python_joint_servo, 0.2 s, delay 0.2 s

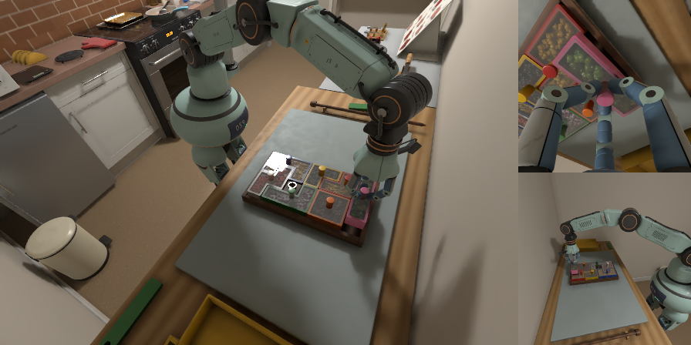R joints 22 58 47 2 72 50, 627 -260 119, 0 0 -100, 29 -96 0, 11, tips 0 -12 146, 11 6 146, -13 8 146. Torso joints 315. Base. Camera 611 -678 609, -38 56 -74, 88 47 -10
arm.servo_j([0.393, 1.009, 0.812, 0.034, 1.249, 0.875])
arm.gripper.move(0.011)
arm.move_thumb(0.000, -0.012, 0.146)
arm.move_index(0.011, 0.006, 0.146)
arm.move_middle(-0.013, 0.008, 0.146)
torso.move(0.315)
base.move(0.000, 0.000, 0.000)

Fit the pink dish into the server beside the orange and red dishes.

arm.servo_j([0.398, 1.013, 0.804, 0.027, 1.253, 0.882])
arm.gripper.move(0.000)
arm.move_thumb(0.000, 0.005, 0.136)
arm.move_index(-0.012, -0.007, 0.129)
arm.move_middle(0.010, -0.005, 0.130)
